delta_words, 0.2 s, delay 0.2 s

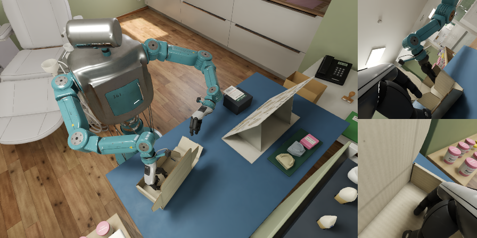R -123 873 356, 43 90 8, -47 30 -83, 21, tips 15 22 124, 15 72 125, 6 43 75. L 29 814 575, -22 78 -59, 52 61 60, 14, tips 15 -27 124, 16 -67 126, 6 -44 75. Base. Camera 898, -5 77 63, 100 6 0

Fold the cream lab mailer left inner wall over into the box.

R right 2 down 16 away 5 tipaway 2 open 3t500500500i498507501m500500500 L left 1 down 11 near 1 tipnear 3 cw 1 tipleft 2 close 13t501495498i501507498m500500498 B500500500
